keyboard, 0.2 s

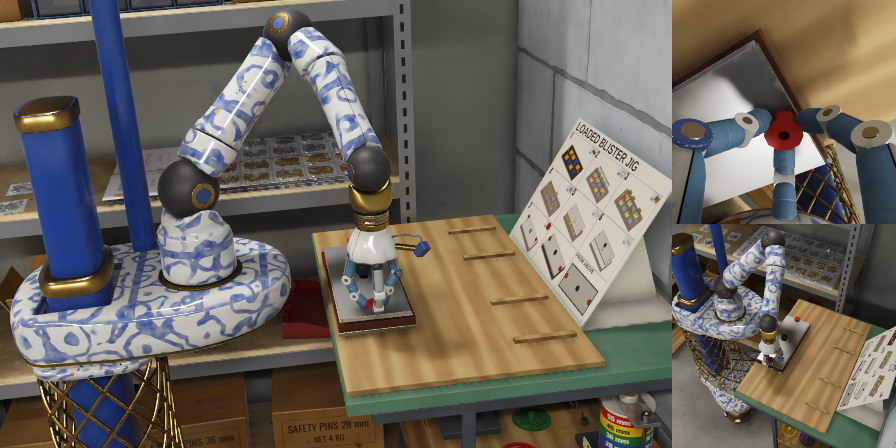R 25 698 1292, -1 100 0, -79 0 -62, 23, tips 0 -19 146, 17 10 146, -17 10 146. Base. Camera 766, -3 39 92, 100 6 0

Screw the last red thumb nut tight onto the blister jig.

> s1 e23 x14 thumb 0 -10 5 index 13 7 8 middle -12 7 7
